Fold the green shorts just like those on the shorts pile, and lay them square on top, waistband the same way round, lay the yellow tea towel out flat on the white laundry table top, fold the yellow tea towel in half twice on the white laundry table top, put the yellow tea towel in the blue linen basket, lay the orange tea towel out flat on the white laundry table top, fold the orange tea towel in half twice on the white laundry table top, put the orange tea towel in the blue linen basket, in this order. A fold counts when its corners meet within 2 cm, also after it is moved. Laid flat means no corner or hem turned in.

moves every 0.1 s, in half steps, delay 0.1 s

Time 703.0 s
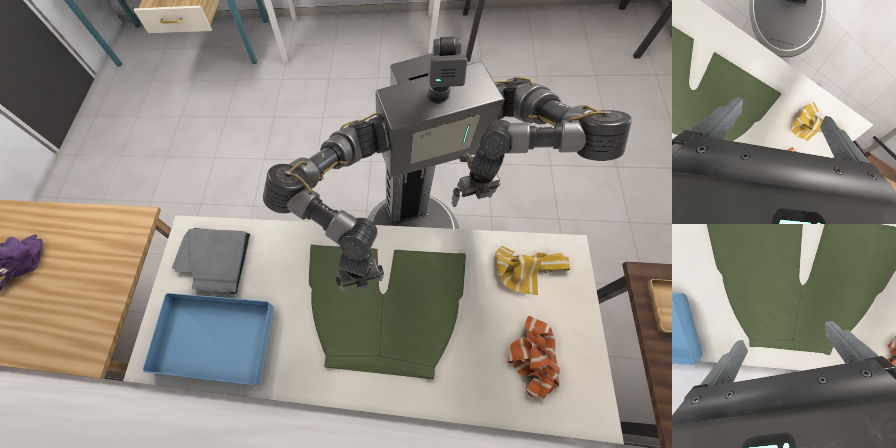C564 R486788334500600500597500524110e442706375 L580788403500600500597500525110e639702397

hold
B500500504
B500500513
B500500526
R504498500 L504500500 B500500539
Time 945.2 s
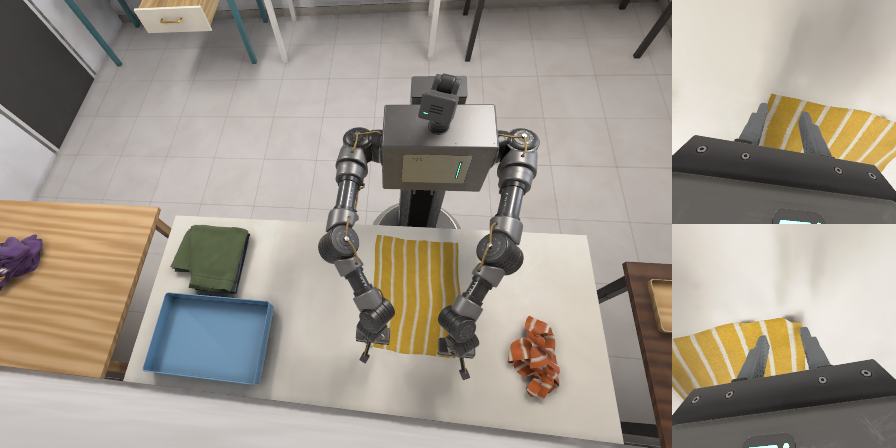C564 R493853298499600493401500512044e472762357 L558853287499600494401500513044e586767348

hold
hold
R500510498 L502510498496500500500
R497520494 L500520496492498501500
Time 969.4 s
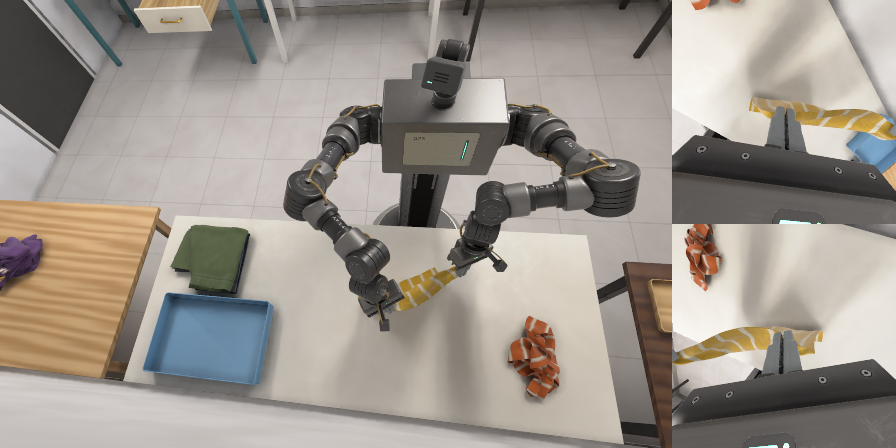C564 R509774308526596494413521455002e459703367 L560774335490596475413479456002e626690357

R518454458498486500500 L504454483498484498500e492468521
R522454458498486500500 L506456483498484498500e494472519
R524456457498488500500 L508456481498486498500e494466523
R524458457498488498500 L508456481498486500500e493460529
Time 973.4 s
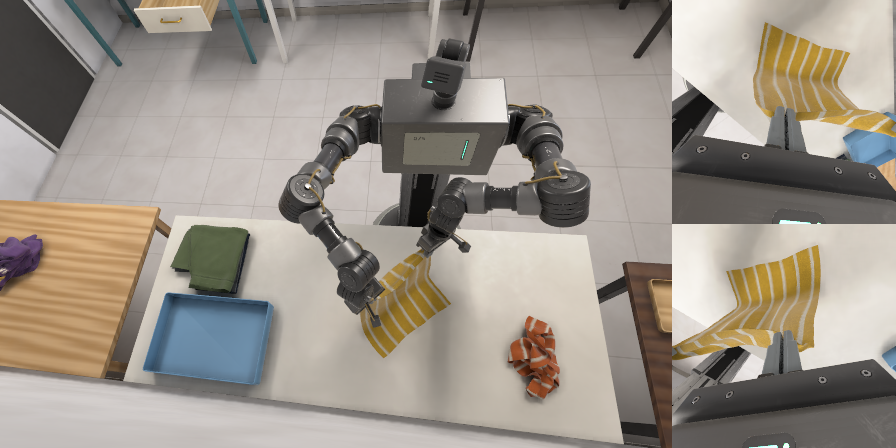C564 R493794324517598513423521439002e452709368 L538794359484598487423479440002e603699352

R473540535 L473540535505500506500
R473540533504500502500 L475540535505500506500
R473540533506500503500 L475540535503502506500
R473542535506498503500 L473540535503502506500
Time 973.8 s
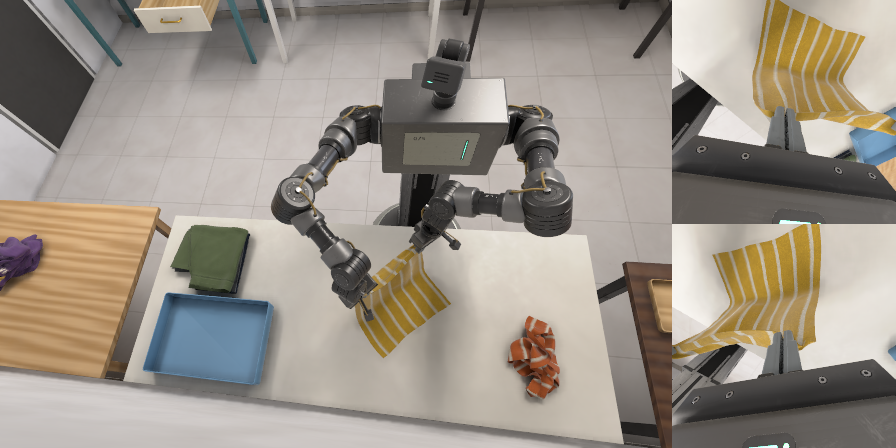C564 R487803331515597517423522440002e446714369 L533803367480597490423478440002e596707350

R475540535506498503500 L473540533504502504500
R473540535506498501500 L473540533504500504500e464532500
R473542535506498501500 L473542533503500506500
R473542535504498502500 L473542535503502506500
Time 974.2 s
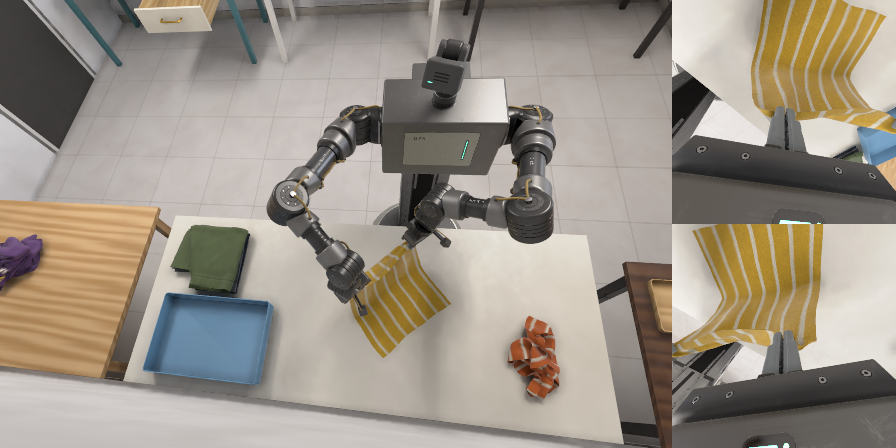C564 R482812338513597521424524440002e441719370 L527811374477597493423477440002e589715350

R473540533504498504500 L475540535505502506500
R475538533506498503500 L477538532
R480530526 L480532526502500504500
R486524519 L484524520502500504500
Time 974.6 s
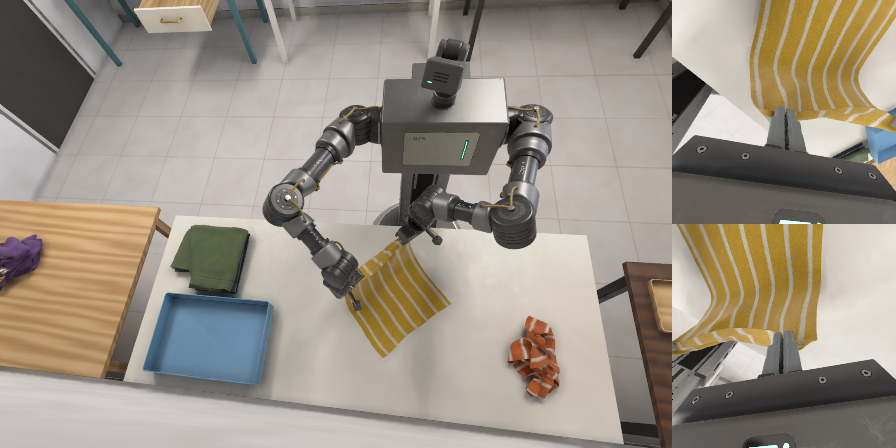C564 R477820344511596525424524440002e437723372 L522820380474596495424476440002e583723350

R493512511 L491512511
R498504504502500500500
hold
hold
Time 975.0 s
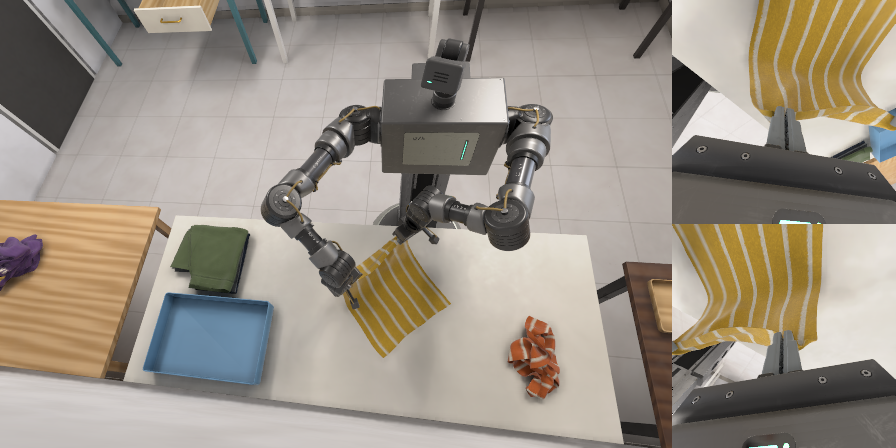C564 R476821346511596526424525440002e436724372 L521821382473596496424476440002e582725350

R500498500
hold
hold
R500498500
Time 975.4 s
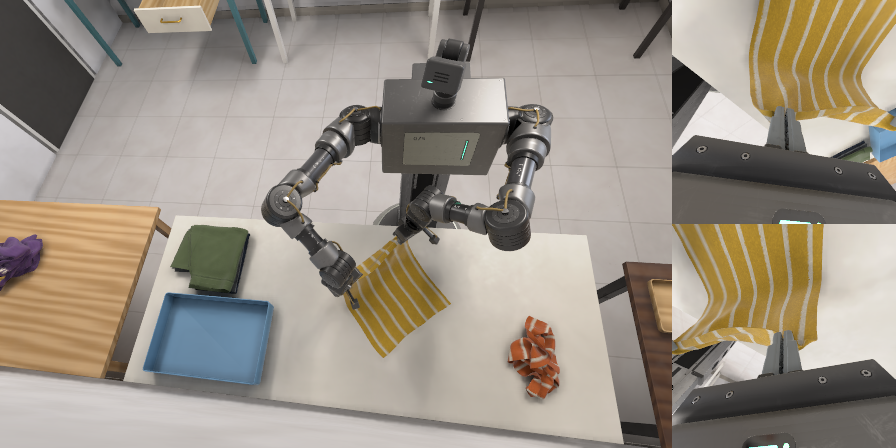C564 R475821346511596526424525440002e436724372 L521821381473596496424476440002e582725350

hold
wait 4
R505500491 L505500491
R510500483498500500500 L510500483
R515502472 L519502470500500498500
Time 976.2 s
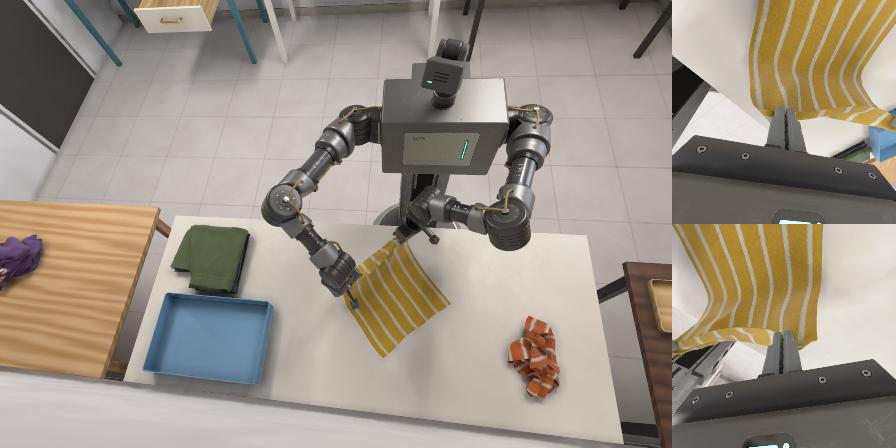C564 R476821345511596526424525440002e437724371 L521821380473596496424476440002e584725350

R521504464496502500500 L522504462
R522506462 L524506457500502496500
R522508462496502500500 L524508457e531500491
R520510462 L524510459498500498500e527496493
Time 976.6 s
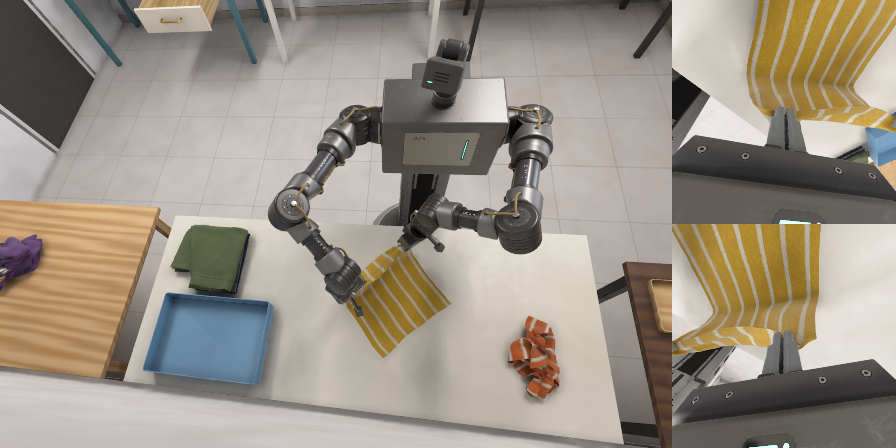C564 R480822337511597524423523441002e443726367 L526822372475597496423478441002e590725347

R522512462496502500500 L524512459498500498500e525504493
R522512462 L524514459498500496500
R523514464496500500500 L524516459
R524516463496502500500 L524516461500500498500
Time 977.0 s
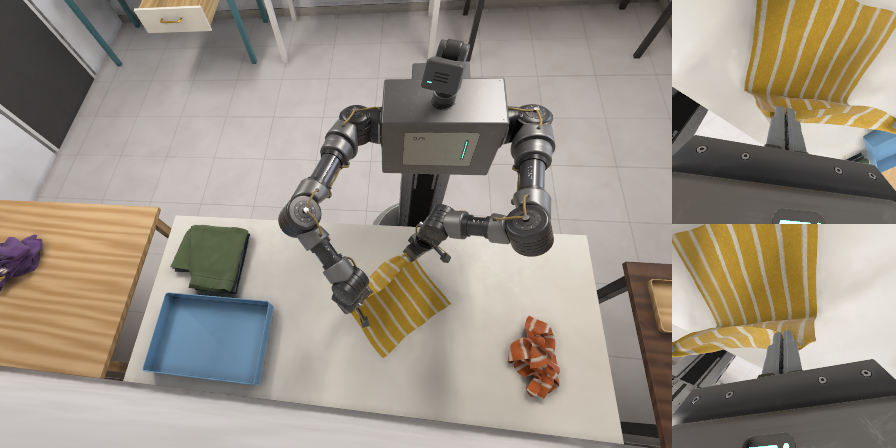C564 R484825329511597522422522441002e451729363 L531825364477597495422478441002e596726345

R524518463494502501500 L524518463500500496500
R525522465494502501500 L525522465497500494500
R523526466492500501500 L525526465497500494500
R521530470492500501500 L523528470497500494500
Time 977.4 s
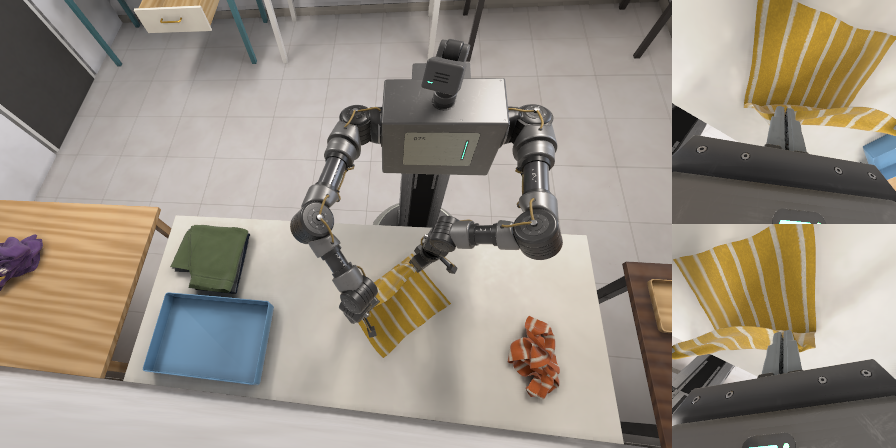C564 R490829322511598518421520442002e459733360 L536829356480598494421480442002e600729344

R521534472492500501500 L521532472497498492500
R520536474492502501500 L520536474497498492500
R520538476492502499500 L518538476499500492500
R518536474492500499500 L520536474499500494500e494516501
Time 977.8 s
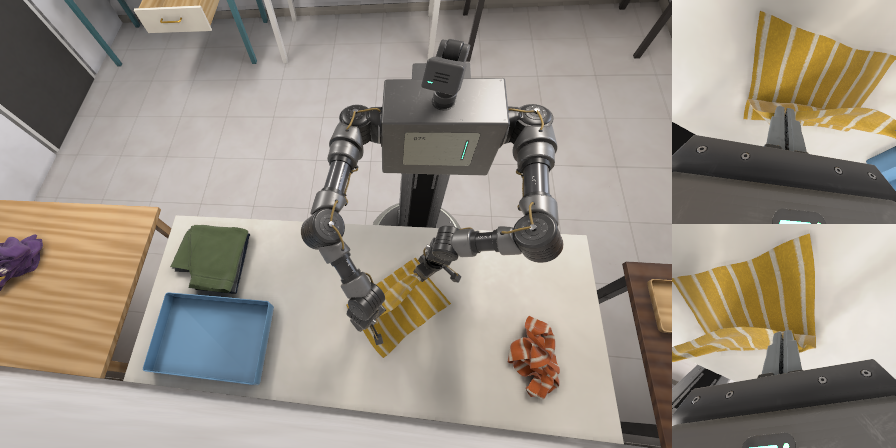C564 R494836316511599513421516441002e465739358 L541836350485599493421483441002e601734344

R520536474492500501500 L520536474497498494500e492514501
R520534474492502501500 L522534474497498492500e494520501
R521534472492500501500 L522534474499498492500
R521534472490500501500 L522534474499500492500
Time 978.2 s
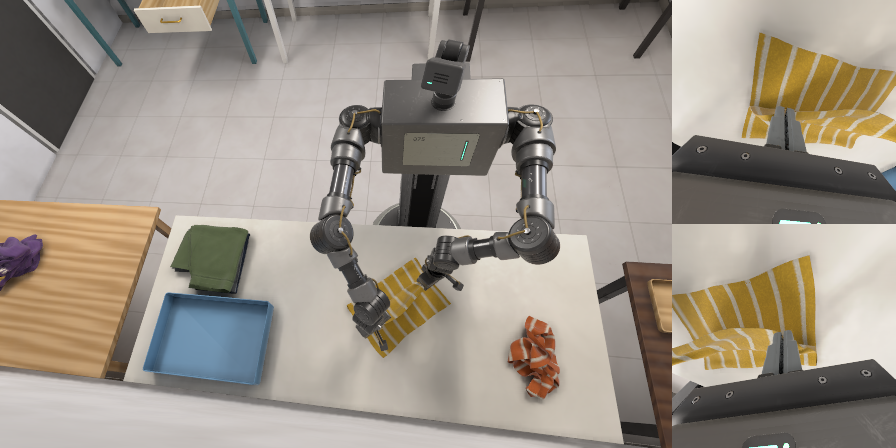C564 R498844310511599507420513441002e471746357 L545844344490599492420487441002e600738344

R523532472490500503500 L521532470497500492500
R521534472490502503500 L521534472497500492500
R521532472492500501500 L522532474499498492500e504540502
R518526476494500501500 L518524478499498492500e508536501
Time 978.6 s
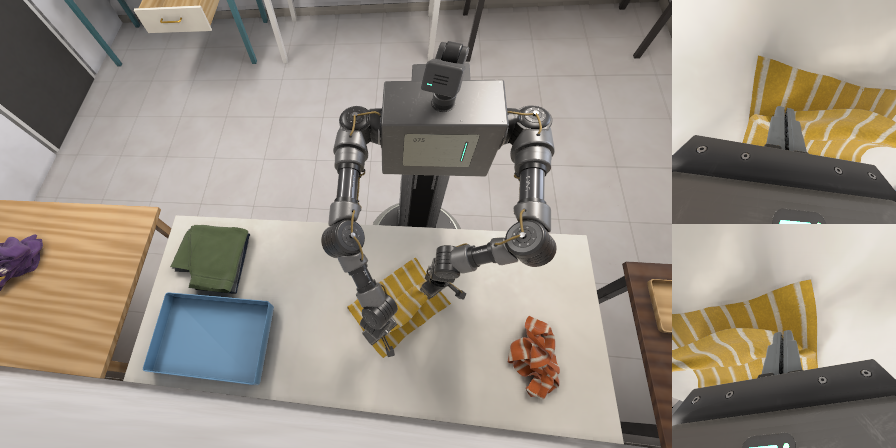C564 R503851304510600501420508441002e479753356 L549851338495599490420491441002e600744344

R514518482494500501500 L515520484e500522500
R507512493 L507512491
hold
R498496498 L498496498500500498500
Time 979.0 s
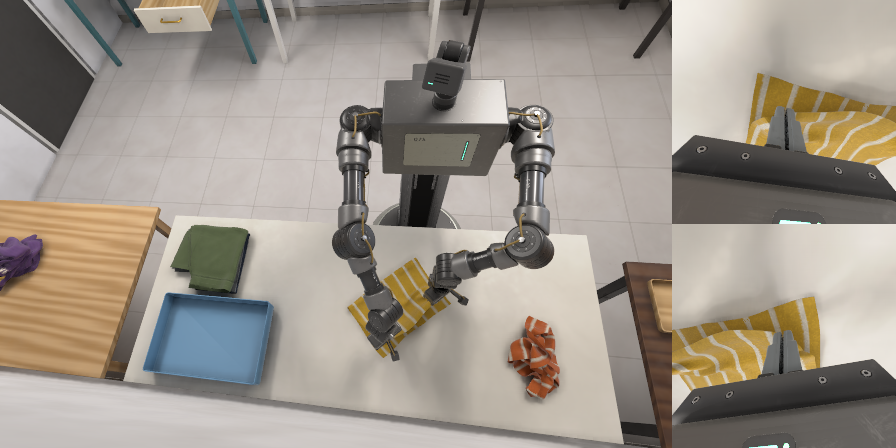C564 R505855301509600498420507440002e482755356 L551855335498599490420493441002e600746344

L500500502
hold
hold
hold
